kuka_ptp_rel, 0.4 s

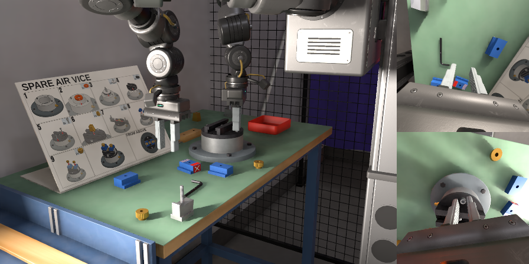R joints 100 -9 -125 121 -54 -9 -163, 334 -25 94, 0 0 -100, -28 96 0, 19. L joints 95 40 -119 128 -67 -12 -101, 395 270 107, 1 0 -100, 99 -10 1, 32. Torso joints 838. Base. Camera -156 1120 427, 46 -84 -27, -88 -47 -2

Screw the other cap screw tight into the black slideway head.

R: PTP_REL {A1 -0.04, A2 0.07, A3 -0.04, A4 -0.05, A5 0.05, A6 -0.01, A7 -0.32}
R: GRIP(2.6)
